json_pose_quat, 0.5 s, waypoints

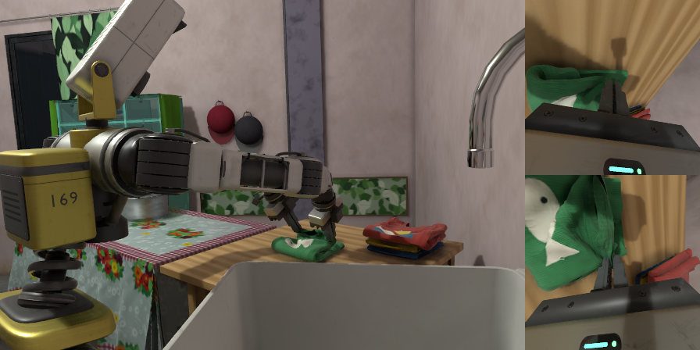R 686 -90 58, 47 19 -86, 88 0 48, 6. L 694 51 59, 48 -20 -86, 87 0 49, 3. Base. Camera -337 -827 400, 71 70 -12, 70 -71 -5
{"right": {"position": [0.686, -0.090, 0.058], "rotation": [0.110, 0.666, 0.698, 0.241], "gripper": 0.006}, "left": {"position": [0.694, 0.051, 0.059], "rotation": [0.245, 0.699, 0.663, 0.109], "gripper": 0.003}, "base": [0.000, 0.000, 0.000]}

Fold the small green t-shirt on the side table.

{"right": {"position": [0.692, -0.090, 0.058], "rotation": [0.117, 0.663, 0.696, 0.248], "gripper": 0.016}, "left": {"position": [0.700, 0.051, 0.058], "rotation": [0.252, 0.697, 0.661, 0.113], "gripper": 0.021}}
